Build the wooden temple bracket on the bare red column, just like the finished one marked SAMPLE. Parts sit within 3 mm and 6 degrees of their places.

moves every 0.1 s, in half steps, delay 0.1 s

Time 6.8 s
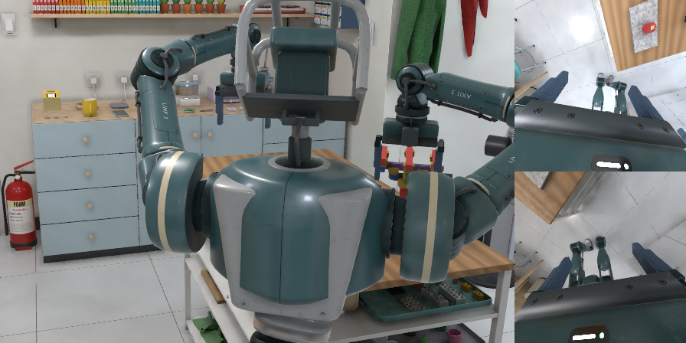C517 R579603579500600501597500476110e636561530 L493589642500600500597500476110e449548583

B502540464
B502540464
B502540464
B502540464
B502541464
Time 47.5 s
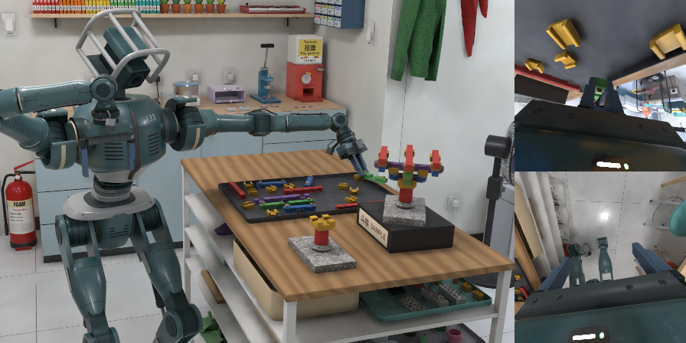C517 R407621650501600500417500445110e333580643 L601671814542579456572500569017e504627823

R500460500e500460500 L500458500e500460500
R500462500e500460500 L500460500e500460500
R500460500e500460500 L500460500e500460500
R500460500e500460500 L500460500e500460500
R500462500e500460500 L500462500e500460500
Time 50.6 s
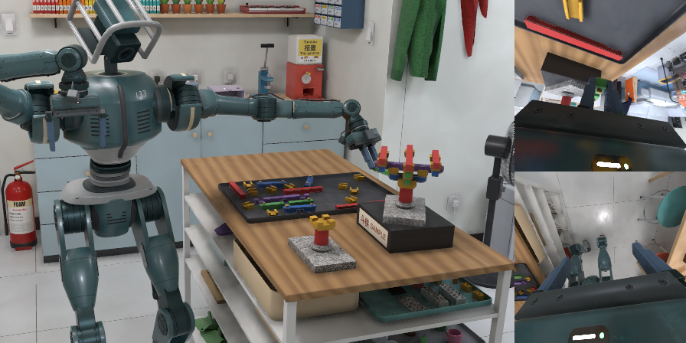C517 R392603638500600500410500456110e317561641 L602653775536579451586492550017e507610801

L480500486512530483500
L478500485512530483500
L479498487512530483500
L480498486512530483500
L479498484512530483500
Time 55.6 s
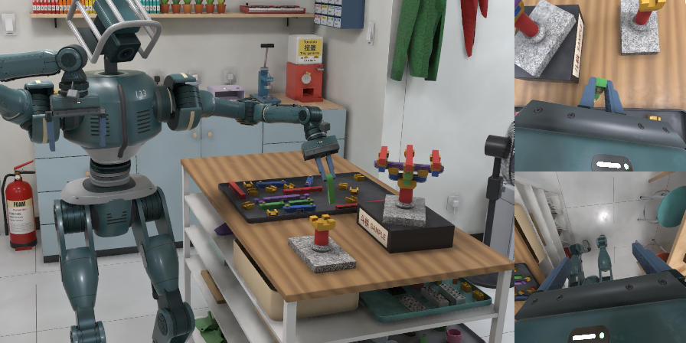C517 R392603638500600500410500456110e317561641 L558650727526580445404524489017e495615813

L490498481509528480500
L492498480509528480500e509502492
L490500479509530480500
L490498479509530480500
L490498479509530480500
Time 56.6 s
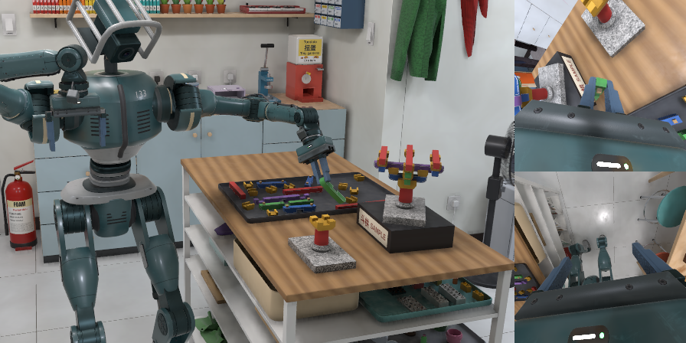C517 R392603638500600500410500456110e317561641 L553649716524580445430554547017e500611809

L493498479506528480500
L493496479507530479500
L493498479509530480500
L492498477509530480500
L492498477509530480500
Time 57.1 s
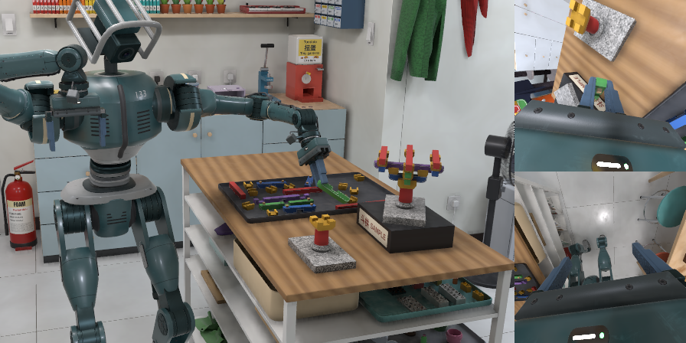C517 R392603638500600500410500456110e317561641 L551648709523579444458560568017e503609806

L495498480507528482500
L497498489503516489500
L499500496
hold
L500500500500500500500
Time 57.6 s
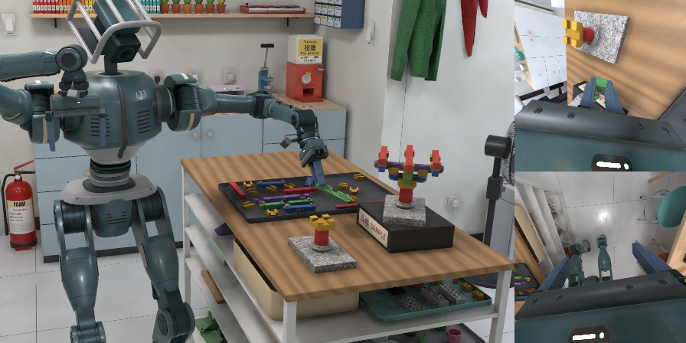C517 R392603638500600500410500456110e317561641 L550648705523579444479561577017e505607804

L500500500501502499500
L497500491504514490500
L496498482506524483500
L493498476507528482500e512498486
L493498476507530479500
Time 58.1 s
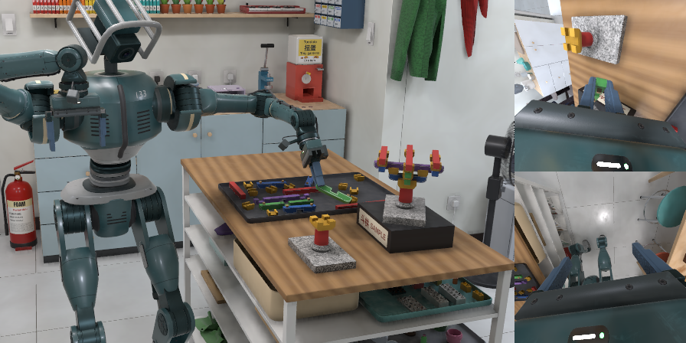C517 R392603638500600500410500456110e317561641 L549648703523579444495559581017e507606803

L495498477507530479500
L495500477509530480500
L495498477507530479500
L495498477506530480500
L495498477506530480500
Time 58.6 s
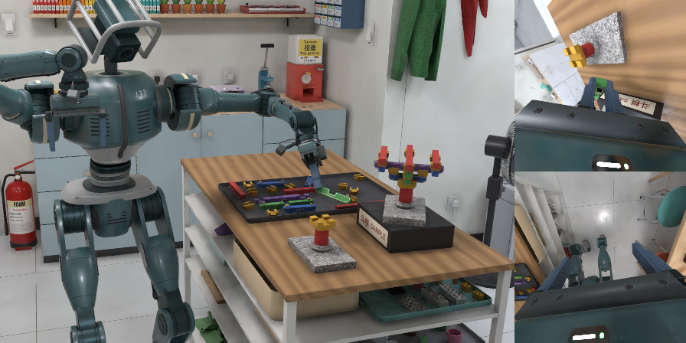C517 R392603638500600500410500456110e317561641 L547648696522579443530550581017e510604798

L496500476507528479500
L496500476507528479500
L496500476507530479500
L496498476507530479500
L496500476506530480500
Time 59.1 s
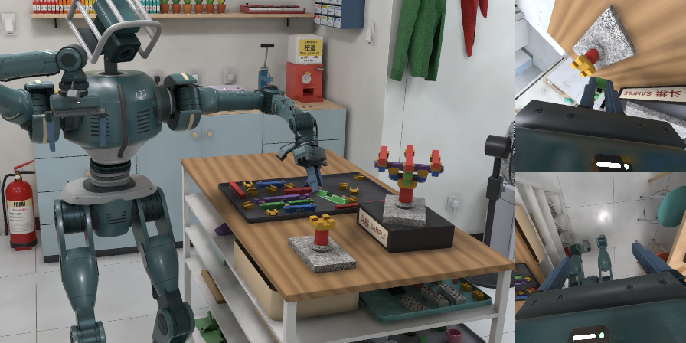C517 R392603638500600500410500456110e317561641 L546648689521579443561536571017e513601793

L496500476506530480500
L496502476507528479500
L496502476507528479500
L498502474506530480500
L498504474506530480500
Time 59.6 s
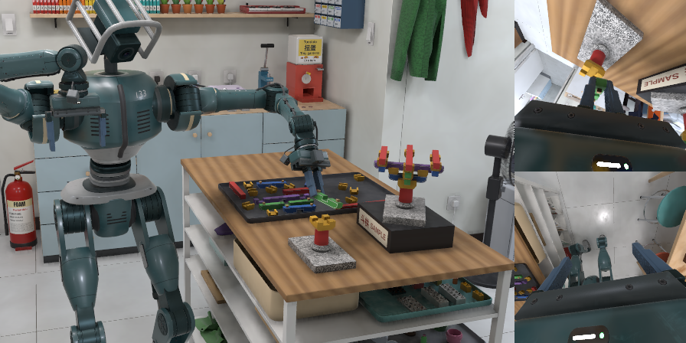C517 R392603638500600500410500456110e317561641 L545648683520579442584517552017e517598787

L498506474506528480500
L499512476506524483500
L499518479504518487500
L499520487502510493500
L500518497500504497500
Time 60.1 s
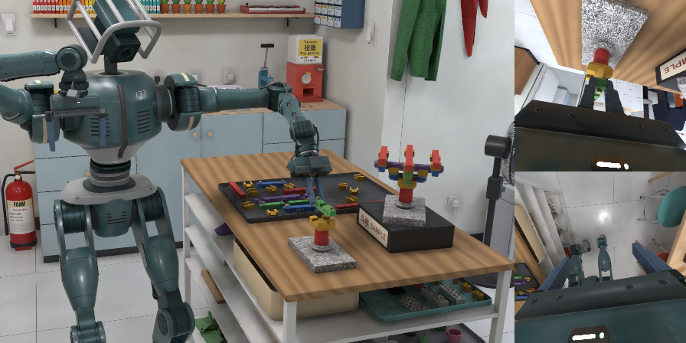C517 R392603638500600500410500456110e317561641 L545651676519579442595501532017e519595781

L500510500
hold
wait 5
L499502501
L497506500
L497510500
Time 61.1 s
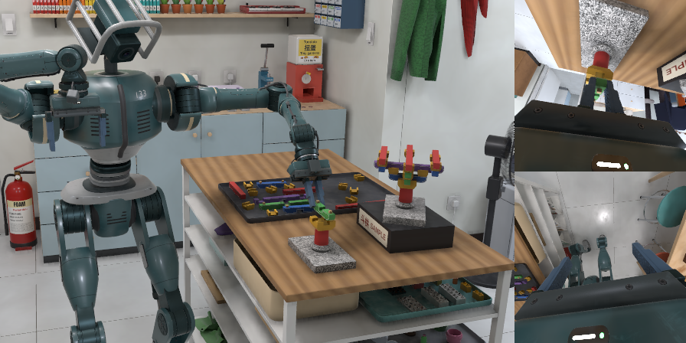C517 R392603638500600500410500456110e317561641 L545653676519579441595501531017e520595780

L499508499
L500506500
L501506501
L501508501
L500508500
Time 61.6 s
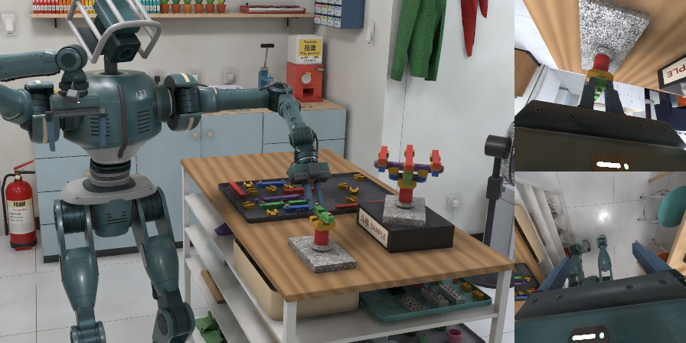C517 R392603638500600500410500456110e317561641 L544656676519579441595501531017e520596780

L500510500
L500514500
hold
L500504500
hold
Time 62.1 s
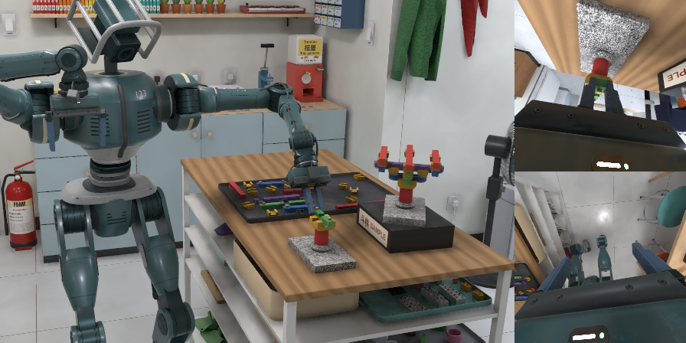C517 R392603638500600500410500456110e317561641 L544658676519579441595501531017e520596779

hold
hold
L500500500500500500510
hold
hold
hold
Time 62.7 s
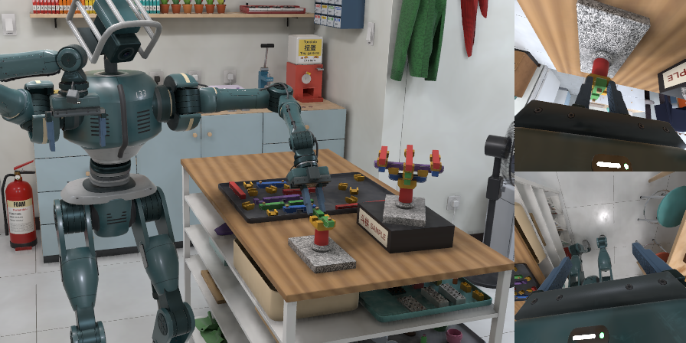C517 R392603638500600500410500456110e317561641 L544658676519579441595501531027e520596779

L500492500
L500482500
L497468506500498500500
L497454514501496504500
L495456527504490510500
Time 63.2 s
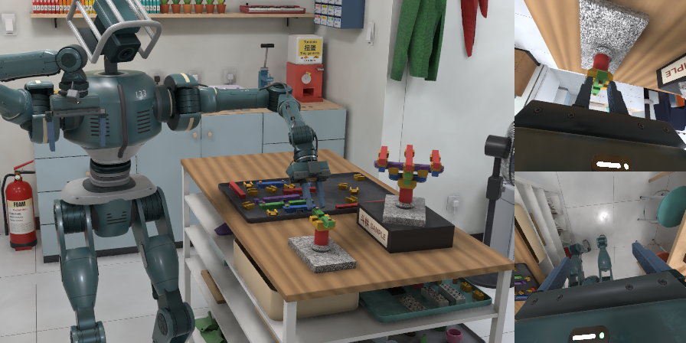C517 R392603638500600500410500456110e317561641 L544653677519579442595501532027e519596780

L492474541507482516500
L491492551507476519506
L492502555507474521500
L491508556508472523500e484518529
L491514556510472521500e483520528
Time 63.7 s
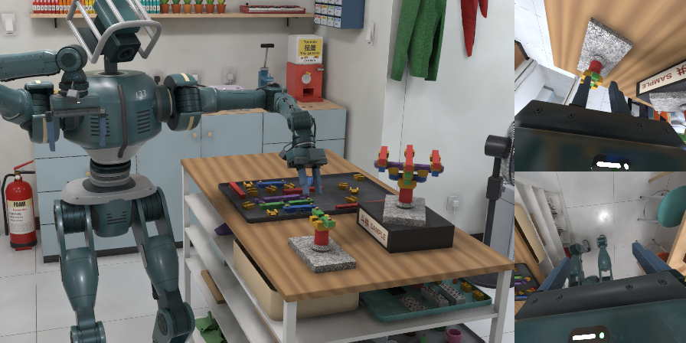C517 R392603638500600500410500456110e317561641 L542649690516585450585514551033e516598789

L489516555510472519500e483522528
L491518554510472519500e484516527
L489520555511472517500
L491520556511470517500
L492520555510470516500
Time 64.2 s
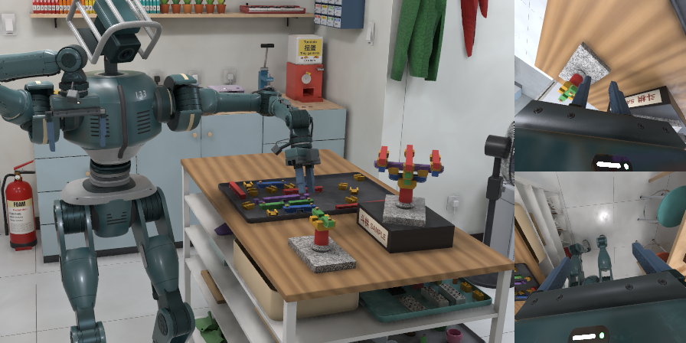C517 R392603638500600500410500456110e317561641 L539653705513592462564521574033e511603797

L491522554510470516500
L491522554511470514500
L491522554511470514500e481514521
L491522554513470513500
L491522554511470512500
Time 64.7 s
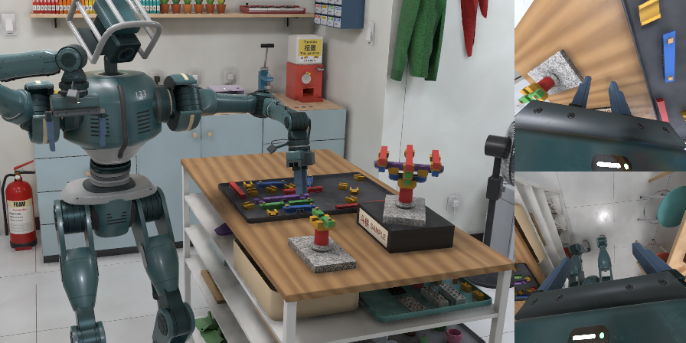C517 R392603638500600500410500456110e317561641 L536659720508596474537521591033e506606804

L491522554511470512500
L491522554513468510500
L491522554513468510500e481506518
L491524554513468510500e481512515
L491526554514468509500
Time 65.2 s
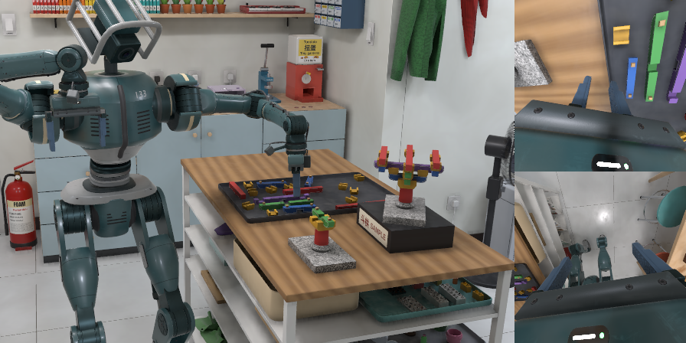C517 R392603638500600500410500456110e317561641 L534665735504599488506512599033e500608810

L491526551514468506500
L492528547513470504500
L492532541510474504500
L494532531507482504500
L497528517504492501500e496502504
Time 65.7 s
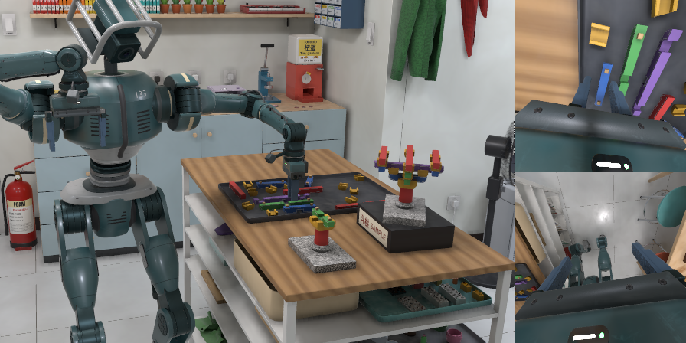C517 R392603638500600500410500456110e317561641 L531673748500600499478501597033e496608813

L500518506503498500500e500504500
Le501502499
L500500500
L500500500
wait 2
L503506500
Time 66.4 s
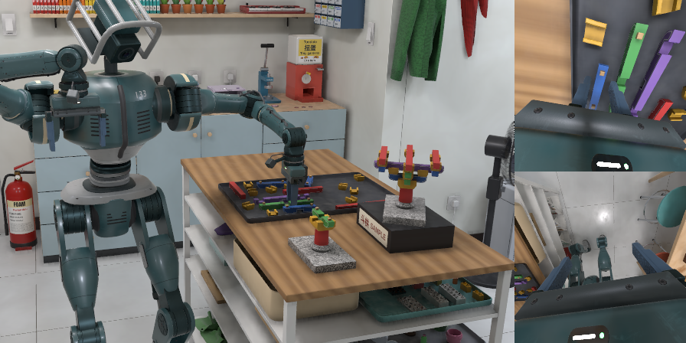C517 R392603638500600500410500456110e317561641 L531677750500600501476499597033e496609814

L504512501
L504518501499500501500
L501522501
L501520501
L500514500
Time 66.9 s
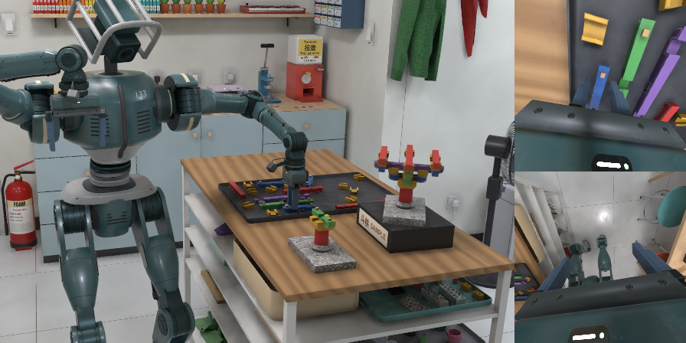C517 R392603638500600500410500456110e317561641 L532681750499600500476500597033e496608813

hold
hold
L500500500500500500481
hold
hold
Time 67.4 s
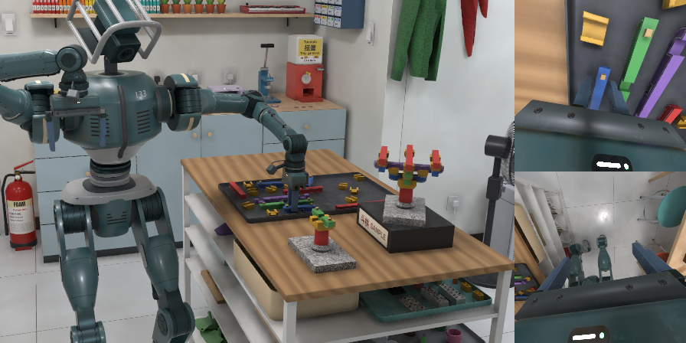C517 R392603638500600500410500456110e317561641 L532682750499600500476500597025e497608813

hold
hold
hold
L500486500500500500496
L500472497e494508503
L502454482
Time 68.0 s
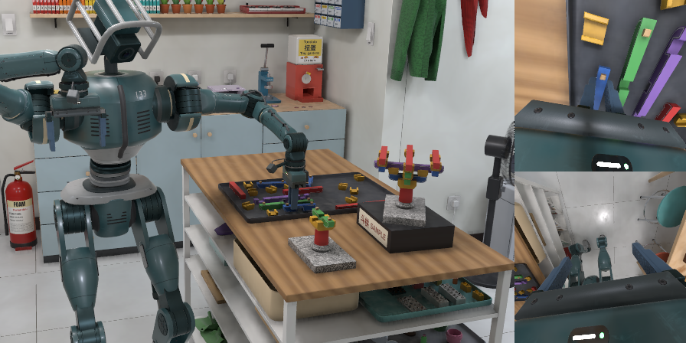C517 R392603638500600500410500456110e317561641 L532680750499600500476500597017e497608813

L505440459
L508440434
L510446415500498500500
L510452407500496500500
L510456404
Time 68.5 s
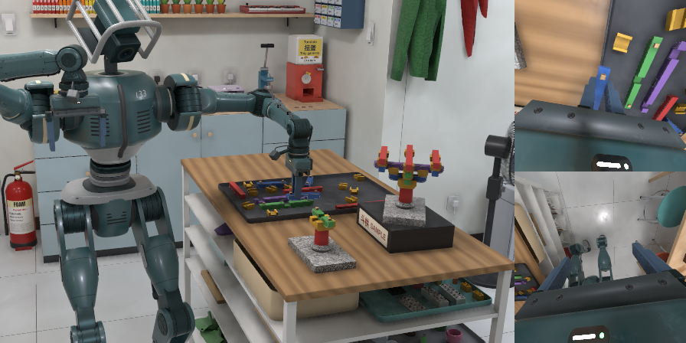C517 R392603638500600500410500456110e317561641 L534665734499600500475499597017e505605805

L510458404500498500500
L512458405500496500500
L512458405
L510460404499498499500
L512462403499498499500e523460408
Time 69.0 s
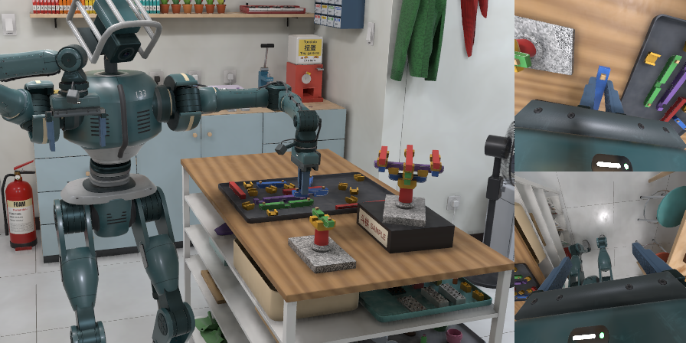C517 R392603638500600500410500456110e317561641 L537654707499600501472499596017e519595782

L512462403e516454404
L512466400499498499500
L512474400499496499500
L512486400
L510498404500498500500
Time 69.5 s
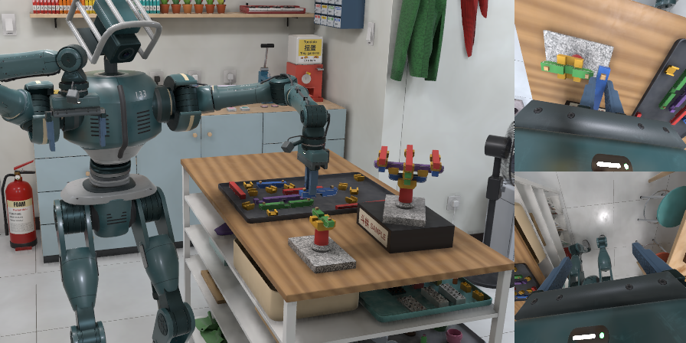C517 R392603638500600500410500456110e317561641 L540645679500600501469499595017e523585754

L508516425
L507530452499498499500
L505530479
L503520494
L500510500
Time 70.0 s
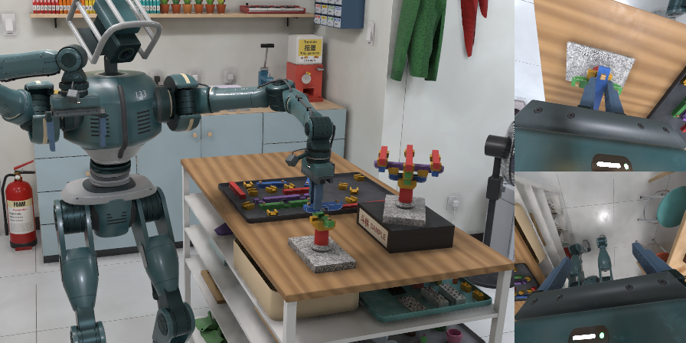C517 R392603638500600500410500456110e317561641 L542650665500600501468499595017e520586735

hold
hold
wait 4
L501504501
L501508501
L501508501
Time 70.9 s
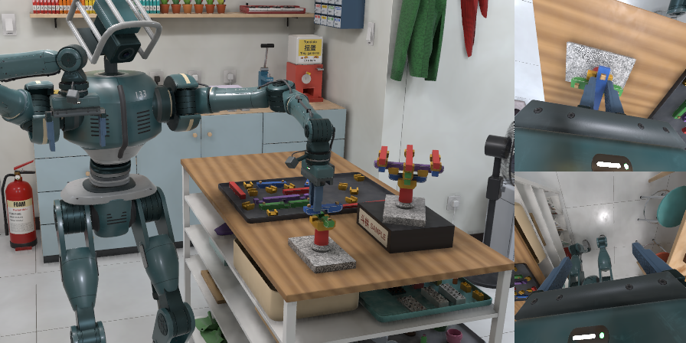C517 R392603638500600500410500456110e317561641 L542651665500600501468499595017e520586735

L500506500e499494499
L500506500499500501500
L501508499
L501510501
L500512500
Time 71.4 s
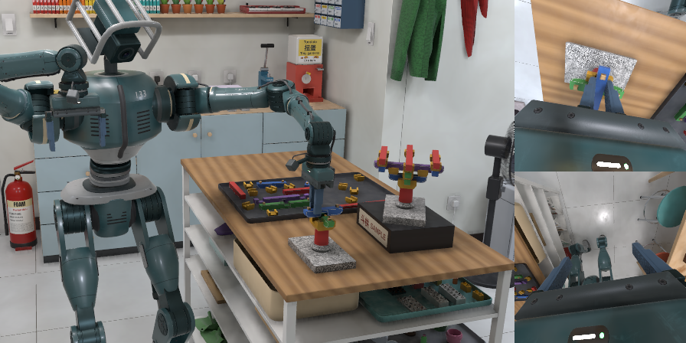C517 R392603638500600500410500456110e317561641 L542654665499600500468500595017e520586735

L500512500
L500512500
L500512500
L500514500
L500508500
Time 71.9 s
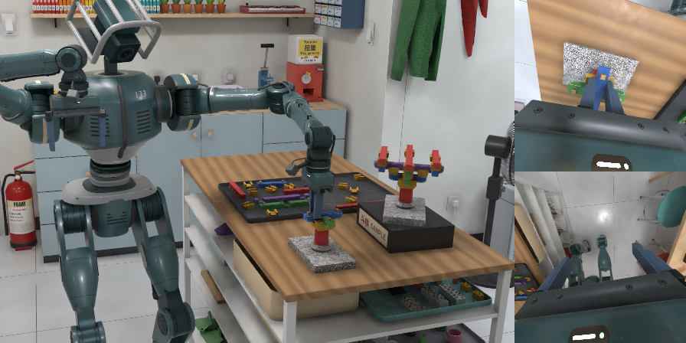C517 R392603638500600500410500456110e317561641 L542657665499600500468500595017e521588735

hold
hold
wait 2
L500500500500500500510
hold
hold
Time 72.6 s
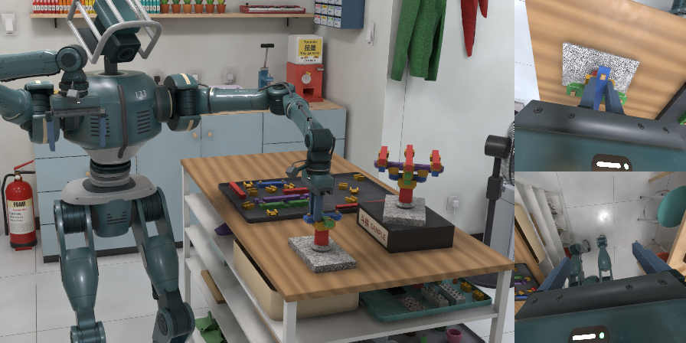C517 R392603638500600500410500456110e317561641 L542658665499600500468500595017e521588735

hold
L500494500
L500482500
L501466507500498500500
L502454523500494500500
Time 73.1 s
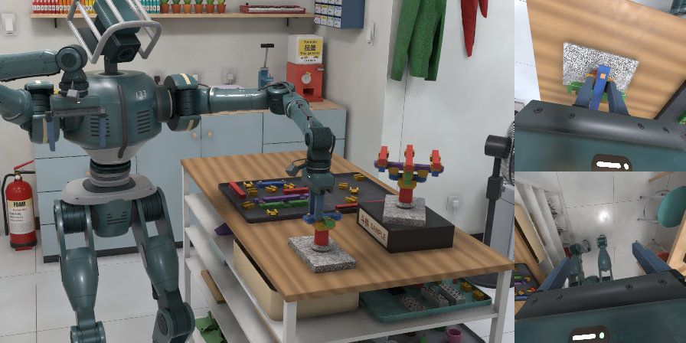C517 R392603638500600500410500456110e317561641 L542656665499600500468500595027e521588735

L506458544501484501518
L510472565501474501500
L511488578500466500500e510496574
L514498584501464499500
L516504582501464501500
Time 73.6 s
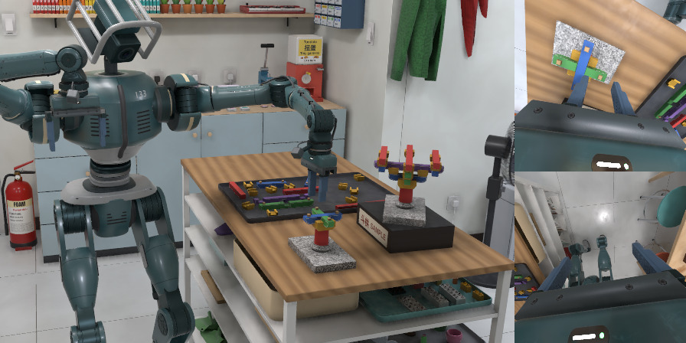C517 R392603638500600500410500456110e317561641 L544647679499600500451500587045e523585750

L517510581501464501500
L518512580500464500500
L521514580500464500500
L523516578501464501500
L524518577501464501500
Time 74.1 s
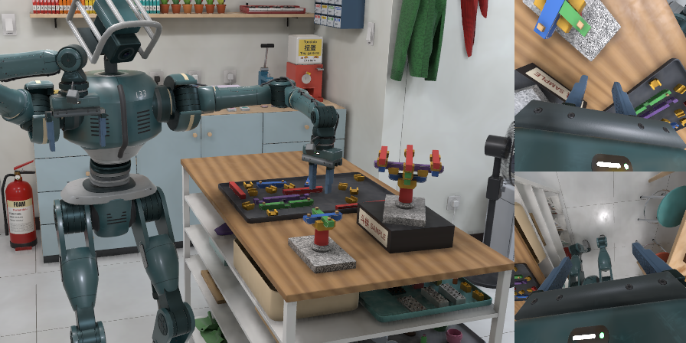C517 R392603638500600500410500456110e317561641 L549650701499600500424500565045e522590771

L524520577501464499500
L524520577501464499500
L526522575501466501500
L530522574501466501500
L531522573500464500500
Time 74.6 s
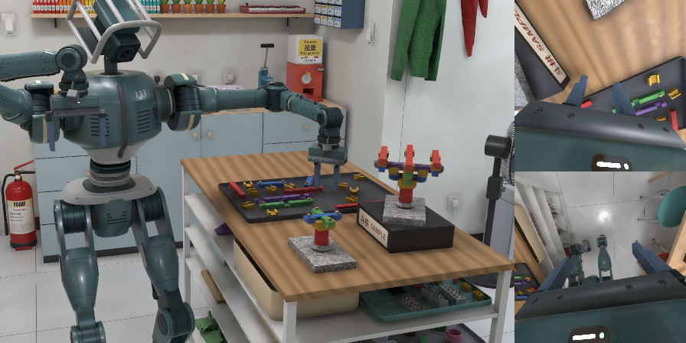C517 R392603638501600500410500456110e317561641 L556655723499600500406499535045e517597786

L530522574500464500500
L531522573500464500500e481524529
L533522571501464499500
L536522571501464499500
L537522573500464500500
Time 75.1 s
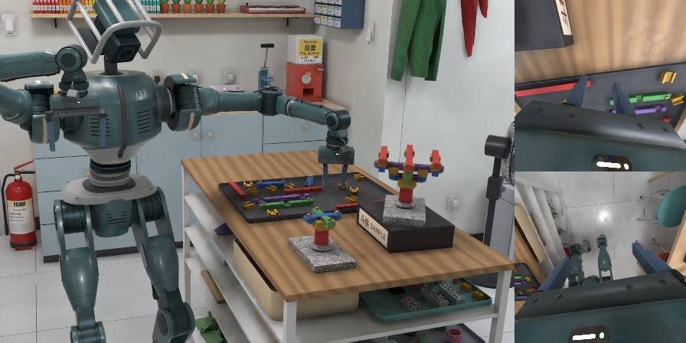C517 R392603638500600500410500456110e317561641 L565661743499600500400499501045e512603796

L540522570500464500500
L540522570501464499500
L540524567501464499500
L543526567500464500500
L541530563500468500500
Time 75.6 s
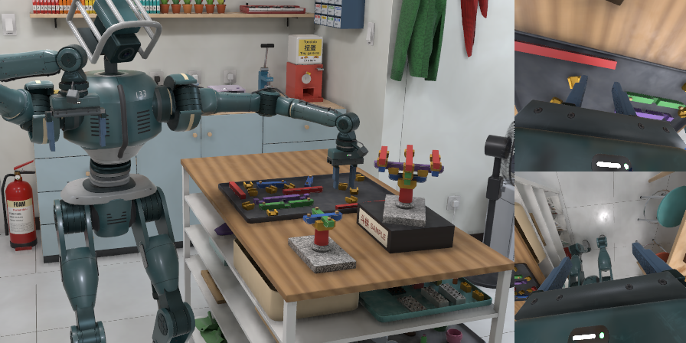C517 R392603638501600500410500456110e317561641 L575668763499600500406499466045e510603798

L536534554500472500500
L526532539501478499500
L515528521501488499500
L507520507
hold
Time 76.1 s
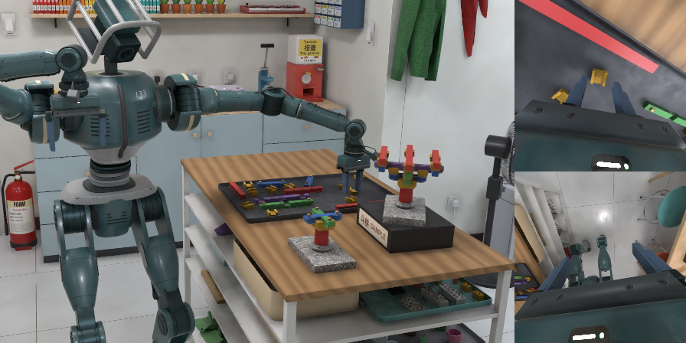C517 R392603638500600500410500456110e317561641 L584676775499600500416499445045e514601793

hold
hold
hold
hold
L499506501
L499514501500498497500
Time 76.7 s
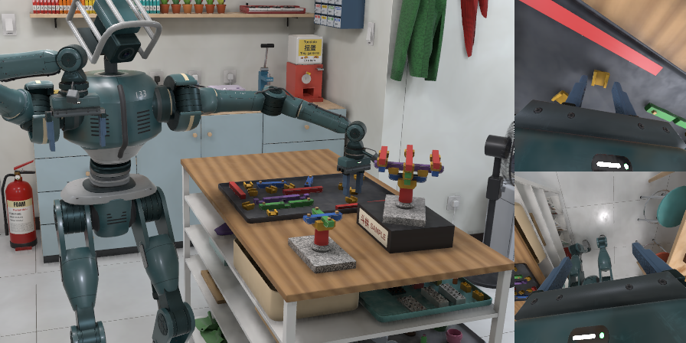C517 R392603638500600500410500456110e317561641 L584677775499600500416499445045e514601792

L499524501
L499528501
L500524500
L501516499
hold
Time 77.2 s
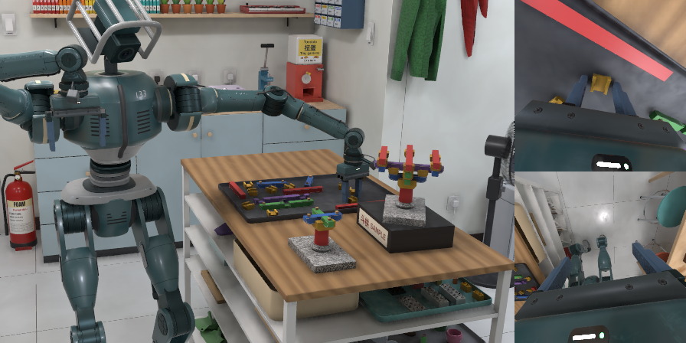C517 R392603638500600500410500456110e317561641 L583684776500600500417500444045e515601790

L500502500
hold
L500500500500500500481
hold
hold
hold
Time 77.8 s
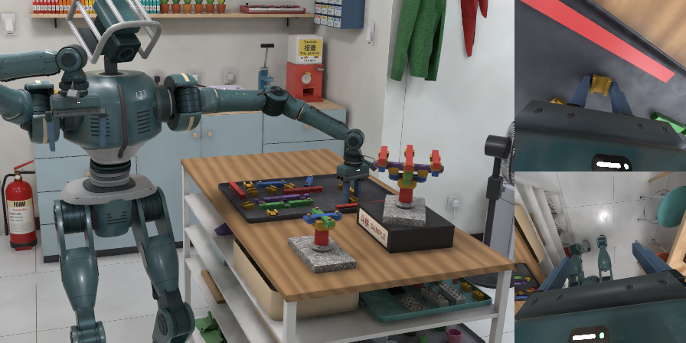C517 R392603638500600500410500456110e317561641 L584684776500600500417500444032e515600790

hold
hold
L500500500500500500495
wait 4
L500488500
L497474497
L488460484500502500500
L475450468
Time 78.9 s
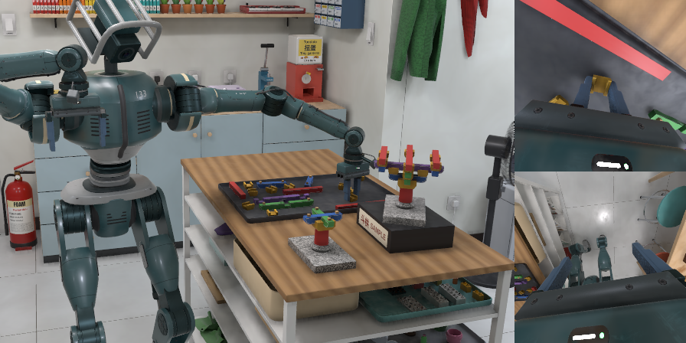C517 R392603638500600500410500456110e317561641 L583681775500600500417500444030e514601792

L461450448501504501500
L450458431501506501500
L448466420500508500500
L448472417499508501500
L451474414500508503500
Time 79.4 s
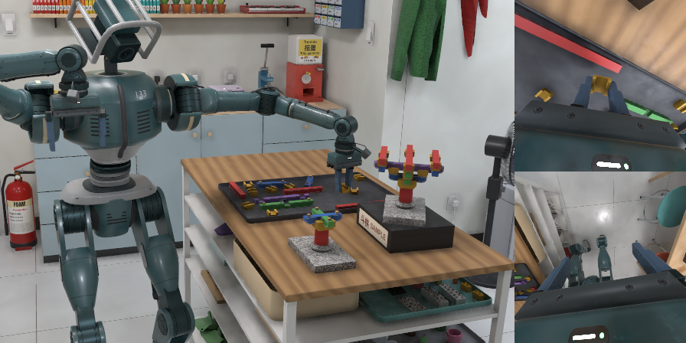C517 R392603638500600500410500456110e317561641 L573669760501600501414501449030e510603799

L452474413500508503500
L453472411499508501500
L456472412500508500500
L461472410500508500500
L463474407500508503500
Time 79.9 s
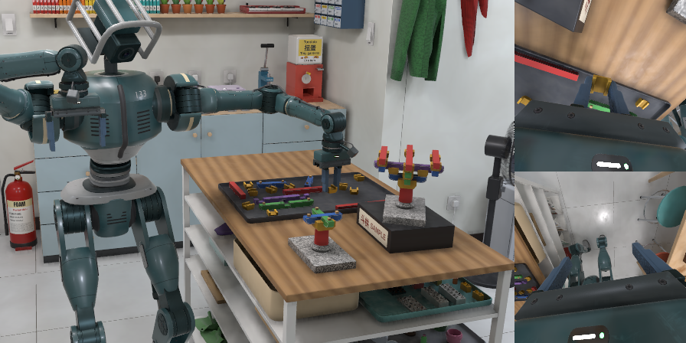C517 R392603638500600500410500456110e317561641 L560661736501600501411501455030e513600794

L466472407499508501500
L468472406500508500500
L471472406500508500500
L473474406500506500500
L478474405500506500500e517472420
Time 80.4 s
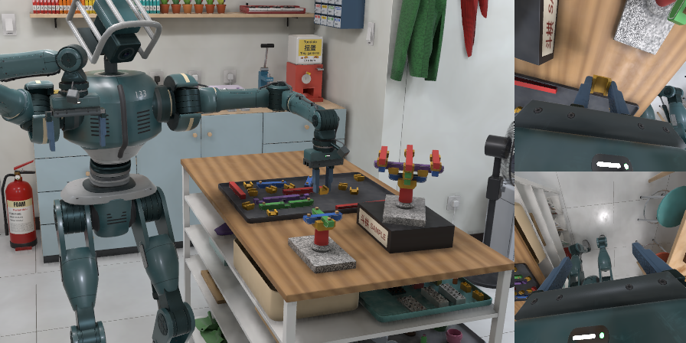C517 R392603638500600500410500456110e317561641 L550654710500600501407501462030e520594778

L479474403499508501500e513468415
L482476403499508501500
L485484409500506500500
L490500426499506499500
L492512449499504499500
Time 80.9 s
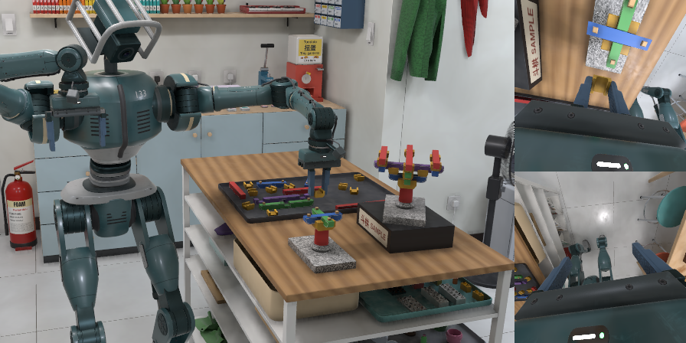C517 R392603638500600500410500456110e317561641 L545647684500600501405500468030e523587754

L498518474
L502518493
hold
hold
hold
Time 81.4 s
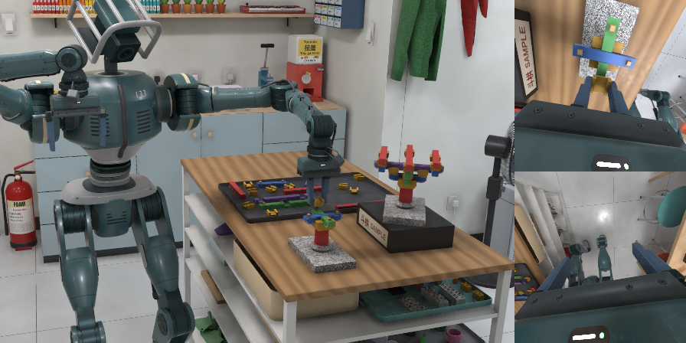C517 R392603638500600500410500456110e317561641 L544651676500600501405500470030e523588747

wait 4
L499504501499498501500
L500508503499496501500
L501510501
L500508500
L499506499
